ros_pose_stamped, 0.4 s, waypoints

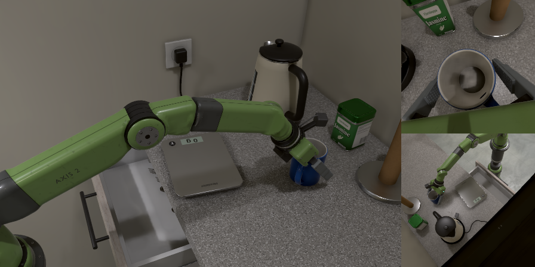R 725 13 200, 64 5 -77, 8 -100 0, 104. Camera 190 -545 852, 31 72 -62, 92 -39 0
pose: {position: {x: 0.7249, y: 0.0133, z: 0.1996}, orientation: {x: -0.939, y: -0.040, z: -0.341, w: 0.014}}
gripper: {position: 0.1040}

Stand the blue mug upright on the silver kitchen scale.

pose: {position: {x: 0.7249, y: 0.0133, z: 0.1997}, orientation: {x: -0.939, y: -0.040, z: -0.341, w: 0.014}}
gripper: {position: 0.0520}
